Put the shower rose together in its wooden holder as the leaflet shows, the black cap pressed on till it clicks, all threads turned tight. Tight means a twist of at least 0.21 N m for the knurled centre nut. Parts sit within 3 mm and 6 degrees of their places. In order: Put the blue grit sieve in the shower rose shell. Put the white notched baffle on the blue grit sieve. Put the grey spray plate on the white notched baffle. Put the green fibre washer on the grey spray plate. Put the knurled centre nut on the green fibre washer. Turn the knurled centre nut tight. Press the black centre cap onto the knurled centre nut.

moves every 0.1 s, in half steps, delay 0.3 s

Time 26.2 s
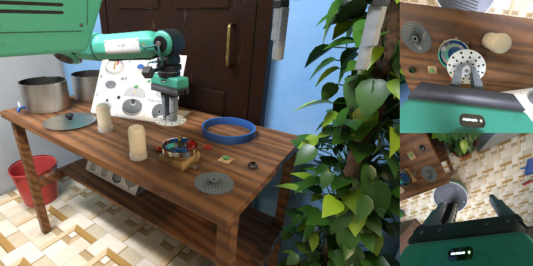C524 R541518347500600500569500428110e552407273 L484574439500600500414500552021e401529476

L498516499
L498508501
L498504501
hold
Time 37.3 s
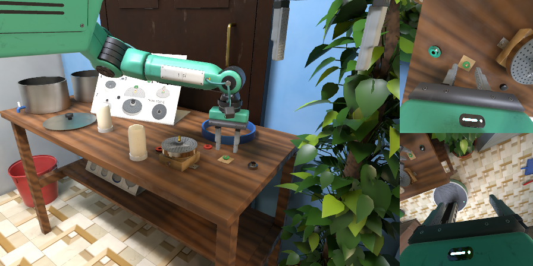C524 R542518347500600500569500428110e552407273 L524597438500600500404500528044e434531461

L497526503
L498532501
L498526501501500498460
L498514501501500498460
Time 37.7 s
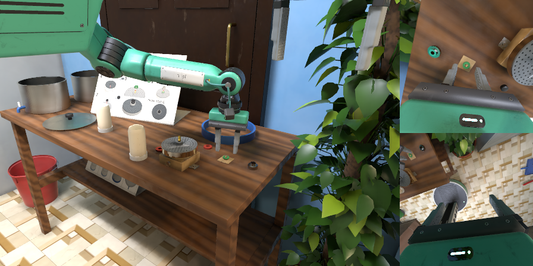C524 R541518347500600500569500428110e552407273 L524599438500600500404500528044e434532460

L496504501500500500460
L498498499500500500479
L496496499
L498480499
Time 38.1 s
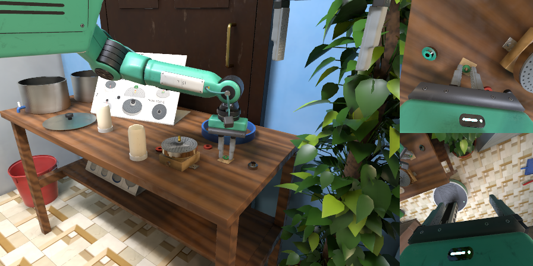C524 R542518347500600500569500428110e552407273 L524603439500600500404500528019e434533459

L496462499
L484436497
L463420497
L435424495
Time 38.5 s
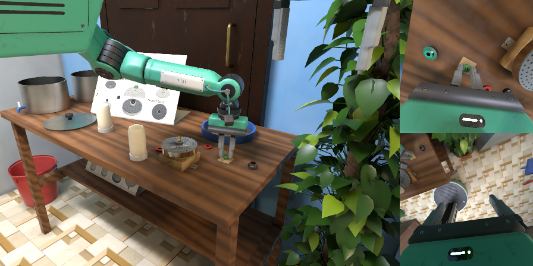C524 R542518347500600500569500428110e552407273 L524600439500600500404500528019e434532460

L410438494
L394448493
L390454492
L398464492
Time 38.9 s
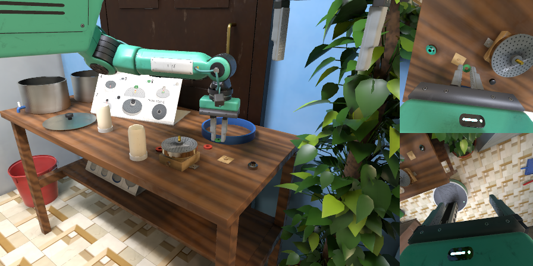C524 R542518347500600500569500428110e552407273 L512585438501600500404501528019e423530468

L412474492
L440496497
L467514498
L486520498
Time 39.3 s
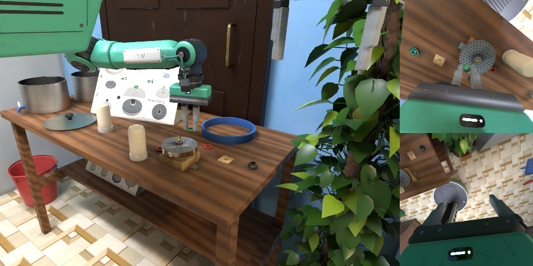C524 R541518347500600500569500428110e552407273 L492577436501600500404501528019e407529475

L494514498
L498508499
L498504499
hold
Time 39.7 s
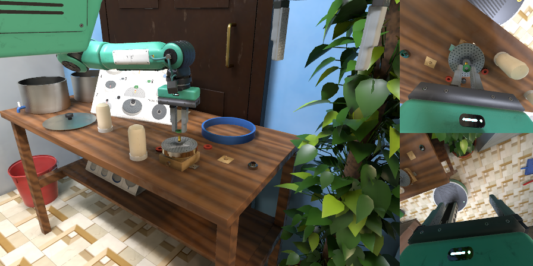C524 R542518347500600500569500428110e552407273 L488580436500600500404500528019e403530475

hold
hold
L498506501
L499514504
L499520504
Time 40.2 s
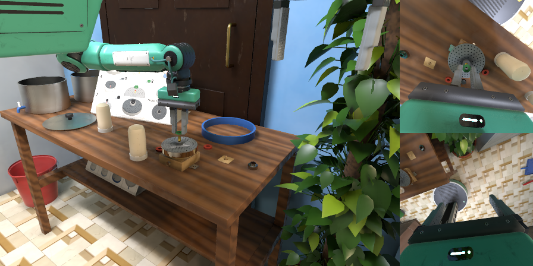C524 R541518347500600500569500428110e552407273 L488581436500600500404500528019e403530474

L498522501
L496522499
L498518499
L498510499
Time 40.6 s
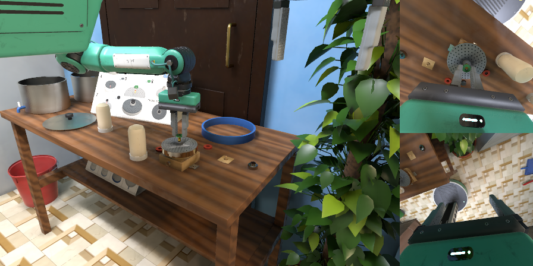C524 R541518347500600500569500428110e552407273 L488585437500600500404500528019e402531474

hold
hold
hold
L498498501500500500517
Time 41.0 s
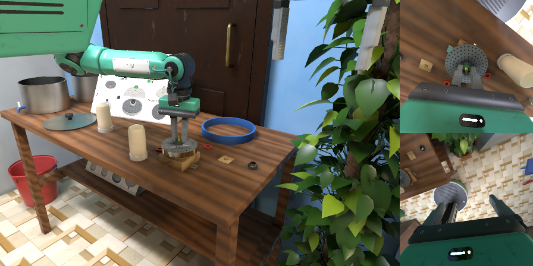C524 R541518347500600500569500428110e552407273 L488588436500600500404500528019e402532473

hold
hold
hold
L498488499
L498468499
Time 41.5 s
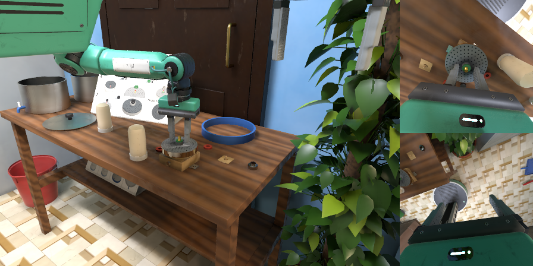C524 R541518347500600500569500428110e552407273 L488588437500600500404500528036e402532473

L509444498500494500500
L529426494500484500500
L560442489500468500505
L593488484500452500500
L613528478500440500504
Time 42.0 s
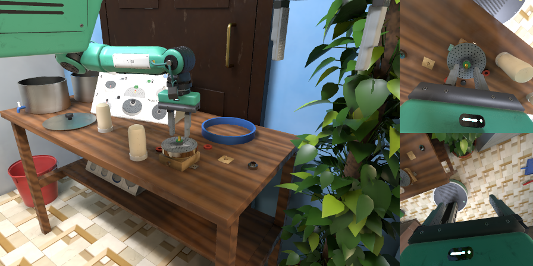C524 R541518347500600500569500428110e552407273 L489580436500600500403500525036e406530474

L620540476500436500500
L620542478502436499504
L617542479502436499500
L615542480502438499503
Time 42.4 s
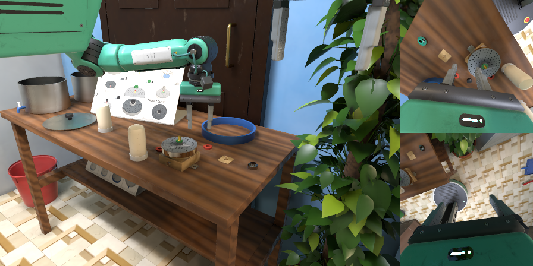C524 R542518347500600500569500428110e552407273 L509579433500600499401500490045e425534463

L608542481501442498500
L584544486501454496500
L546546493503474497500
L515540500
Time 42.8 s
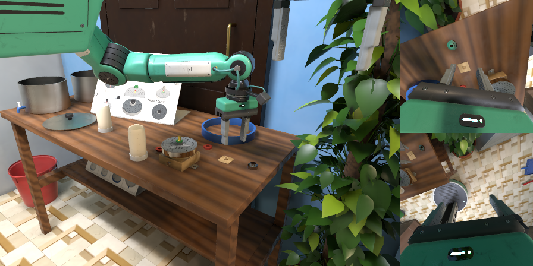C524 R542518347500600500569500428110e552407274 L534588428499600500415499447052e445534446

L499528502501498498500
L498516501
L498508499
hold
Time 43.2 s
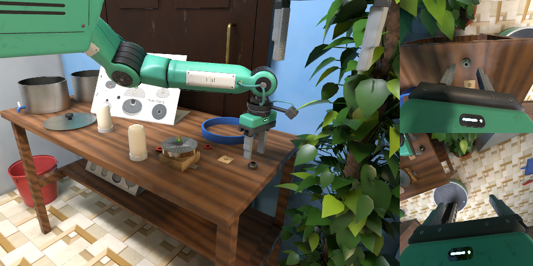C524 R542518347500600500569500428110e552407274 L543596427500600500425500434052e451534440

hold
hold
hold
L496512499
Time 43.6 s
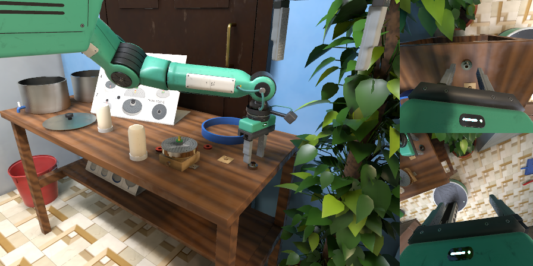C524 R542518347500600500569500428110e552407274 L543598427500600500425500434052e451534440

L496526499
L496530499
L498524499501500498460
L498514501501500498460
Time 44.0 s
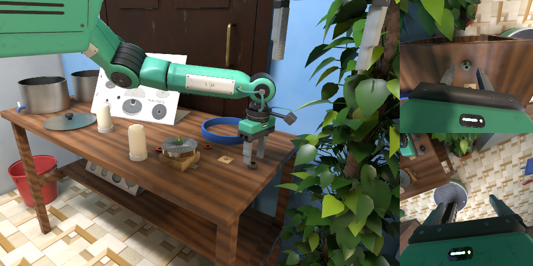C524 R541518347500600500569500428110e552407274 L543601427500600500425500434052e451534439

L498504501500500500460
L498498501500500500490
L498496501500500500490
L498480501500500500490
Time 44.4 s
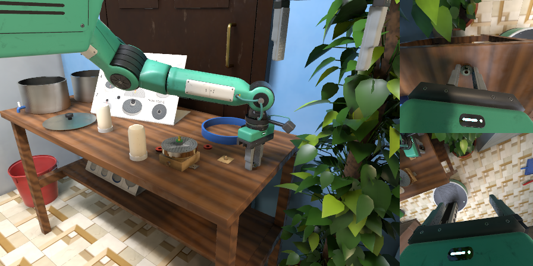C524 R542518347500600500569500428110e552407274 L543605427500600500425500434029e451535438

L494458500
L478432504
L454418507500498500500
L423428512
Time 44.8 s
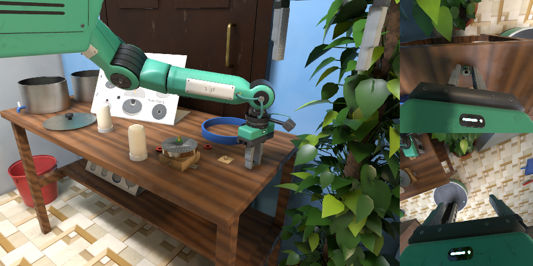C524 R542518347500600500569500428110e552407274 L543601427500600500425500434029e450534439

L395446516
L380460518498498501500
L378464517499496502500
L378466517499496502500
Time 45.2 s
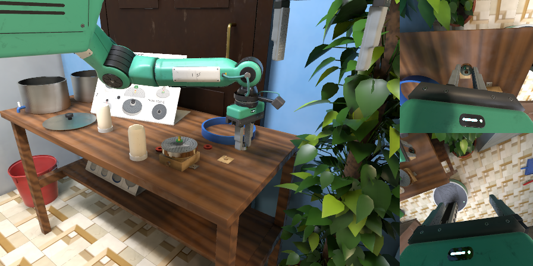C524 R542518347500600500569500428110e552407274 L529587429501600501426501433029e437538450

L380466518
L386470518499498502500
L397476517499498502500
L426496511
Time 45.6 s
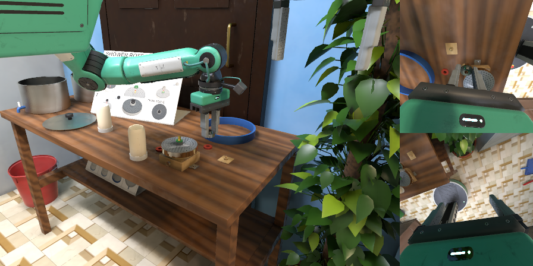C524 R541518347500600500569500428110e552407273 L504579433501600500427501431029e415541459

L455514505
L480520502
L492516500
L496510499
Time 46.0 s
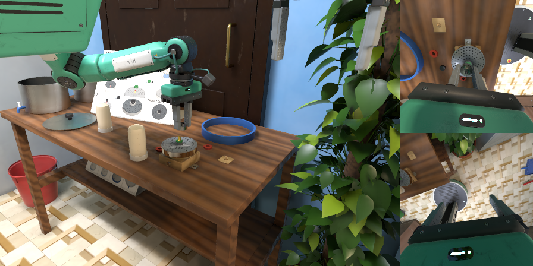C524 R541518347500600500569500428110e552407273 L488578436501600500428501431029e401541463

L496506499
hold
hold
hold
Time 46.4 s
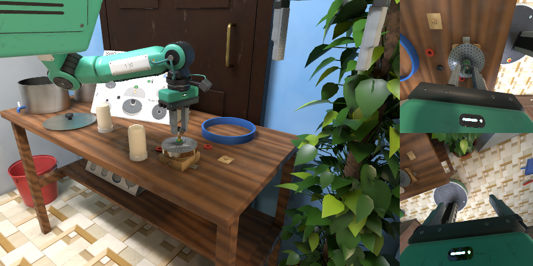C524 R542518347500600500569500428110e552407273 L488581436500600500428500431029e400542463

L498506499
L498512499
L498516499
L498514499
L498512499
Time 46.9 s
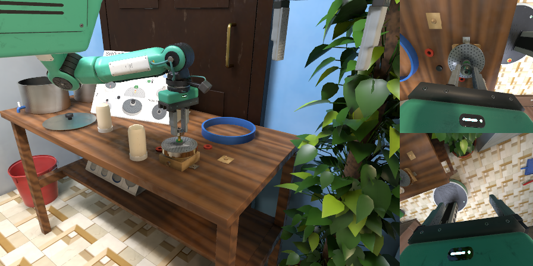C524 R542518347500600500569500428110e552407273 L488582436500600500428500431029e399542462

L498510499500506500500
L496508499500546500500
L496502499498590499500
L496502499498614499500
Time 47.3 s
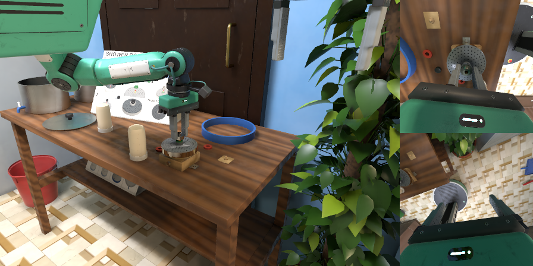C524 R541518347500600500569500428110e552407273 L488585436500600500427500432029e399542462

L496502501498618499500
L496502501500618500500
L496502501500618500500
L496502501500620500500
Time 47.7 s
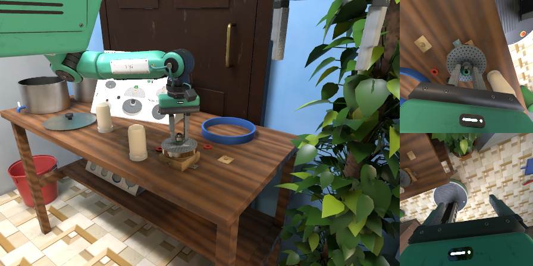C524 R541518347500600500569500428110e552407274 L488585436501600499400501498029e401535471

L495502503500618500500
L495502503500618500500
L495502503500618500500
L495502503500618500500
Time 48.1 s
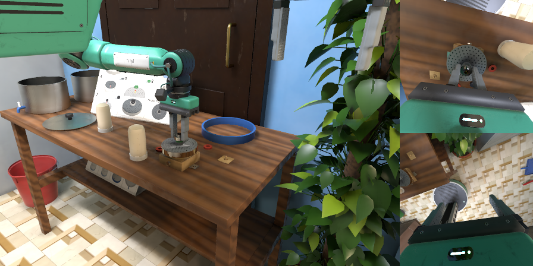C524 R541518347500600500569500428110e552407273 L488585436500600500433501574029e405526478

L494502505500618500500
L494502505500618500500
L494502505499618502500
L494502505499618502500
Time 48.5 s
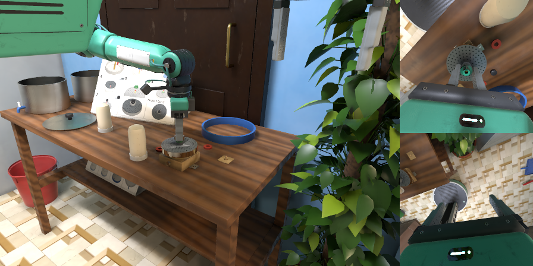C524 R542518347500600500569500428110e552407273 L488585436500600500511500599029e409517483

L494502505500618500500
L494502505500618500500
L494502505502620501500e527456514
L494502505502618501500
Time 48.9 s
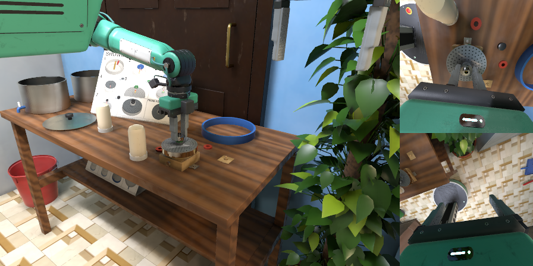C524 R542518347500600500569500428110e552407273 L488585436500600499582500557029e413509487

L494502505500618500500
L494502505499618502500
L494502505502618501500
L494502505502618501500
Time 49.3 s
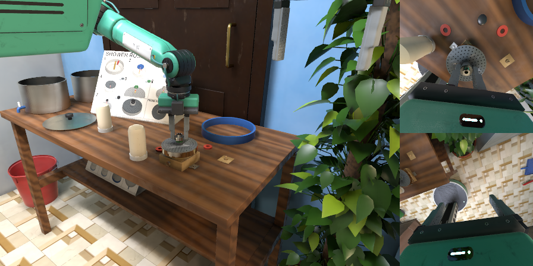C524 R542518347500600500569500428110e552407274 L488585435501600500597499476029e418501490

L494502505502618501500
L494502505501618502500
L494502505501610502500
L494502505502572501500
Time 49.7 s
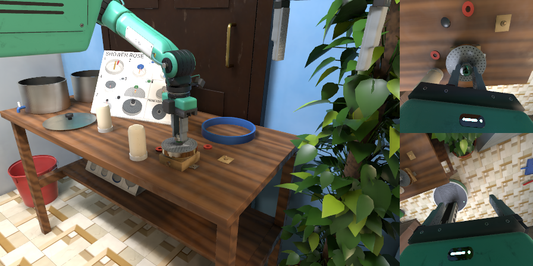C524 R542518347500600500569500428110e552407274 L488585435501600500546499411029e423493491

hold
hold
hold
L498500506502500501512
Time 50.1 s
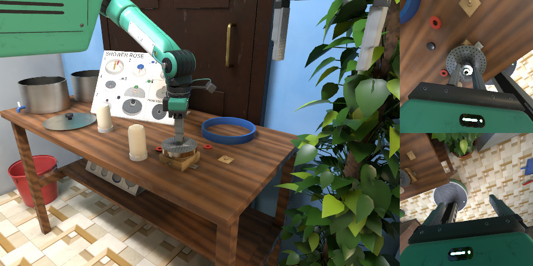C524 R542518347500600500569500428110e552407274 L488586435500600500494500400027e426488491

hold
hold
hold
L497498497500490500500
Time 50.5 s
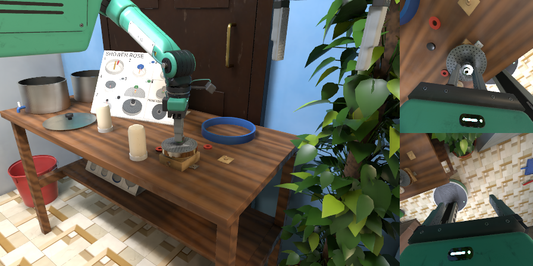C524 R542518347500600500569500428110e552407274 L488586436500600500494500400039e426488491

L497498497500452500500
L497498497500408500500
L496498499501386498500e478532497
L496498499502382499500
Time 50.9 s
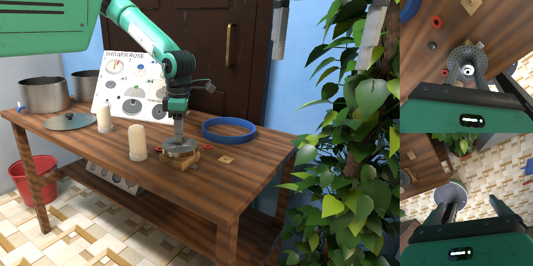C524 R541518347500600500569500428110e552407273 L488586436500600500508500400039e425490491

L498498499502382501500
L498500499500382500500
L498500499501382498500
L498498499502382499500
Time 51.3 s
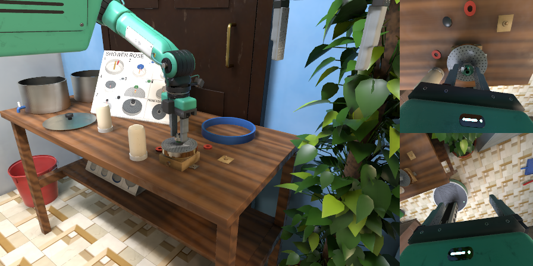C524 R541518347500600500569500428110e552407273 L487586436500600500579500439039e421497490

L498498499502380501500
L498500499500382500500
L496500499501380498500
L498498499502380499500
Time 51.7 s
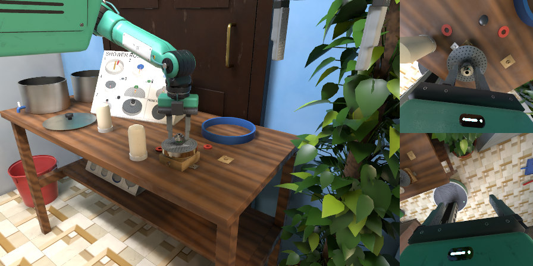C524 R541518347500600500569500428110e552407273 L487585436499600500598500520039e416505488

L499498498502382501500e486534485
L499500498502382501500
L499500498502382501500
L498498499502382499500
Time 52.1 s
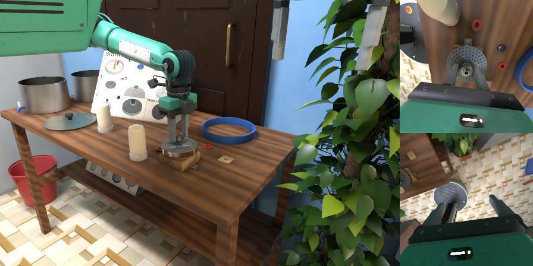C524 R541518347500600500569500428110e552407273 L487585436499600500549500587039e411513485

L498498499501382498500
L498500499501380498500
L498500499502382501500
L499500498502382501500
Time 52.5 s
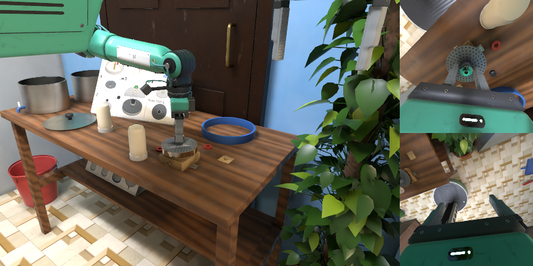C524 R541518347500600500569500428110e552407273 L487585436500600500466500594039e406522481

L499498498502382501500
L498498499502390501461
L498498499500430500500
L496500501500472500500
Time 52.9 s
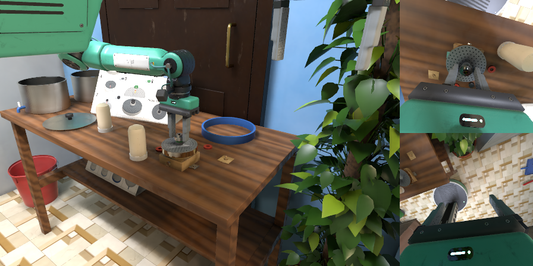C524 R541518347500600500569500428110e552407273 L487586435500600500407500536039e402531474

L496500501
L496500501502508501500
L496500501500550500500
L496500501500594500500
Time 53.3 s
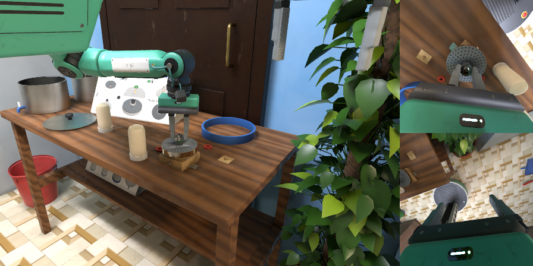C524 R542518347500600500569500428110e552407273 L488585435500600499400500505027e401534471

L496500501500616500500
L496500501500620500500
L496500501498622499500
L496500501498622499500
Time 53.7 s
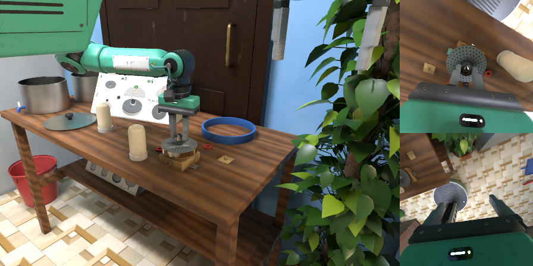C524 R541518347500600500569500428110e552407273 L488585435500600500417500556027e404529476

L496500501500620500500
L496500501500620500500e525452527
L496500501498620501500
L496500501498620501500
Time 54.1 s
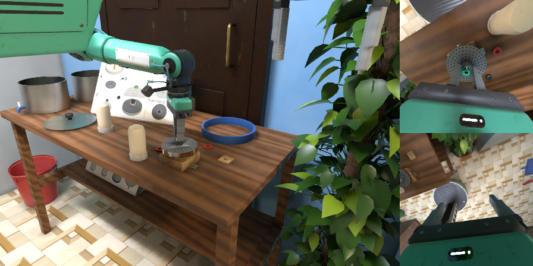C524 R541518347500600500569500428110e552407273 L488585435500600500489500599027e408520482

L496500501498620499500
L496500499498620499500
L496500499499618502500
L496500499499618502500
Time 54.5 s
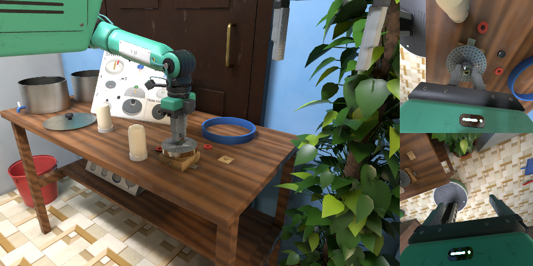C524 R542518347500600500569500428110e552407273 L488585436500600500569500573027e412511486

L494500500499620502500
L494500500498620501500
L494500500498620501500
L494500500499620502500e531456507
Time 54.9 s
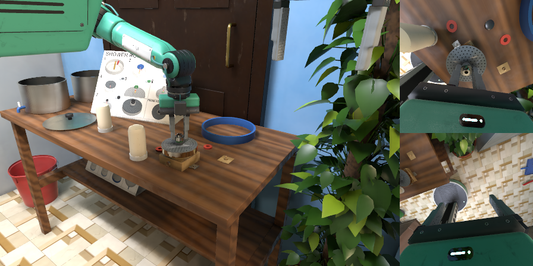C524 R542518347500600500569500428110e552407273 L488586436500600501600500495027e417503489

L494500500499620502500
L494500500499620502500
L491500502500620500500
L491500502500620500500
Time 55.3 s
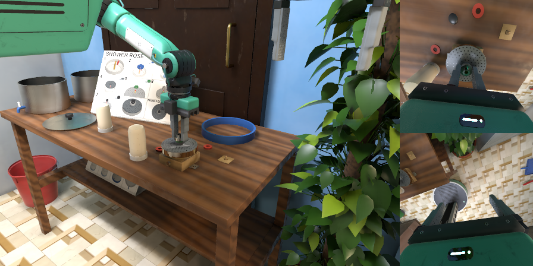C524 R542518347500600500569500428110e552407273 L488586435501600500562500421027e423494491

L491500503499620502500
L491500503501612502500
L493500504501570502500
L493500504501528502500
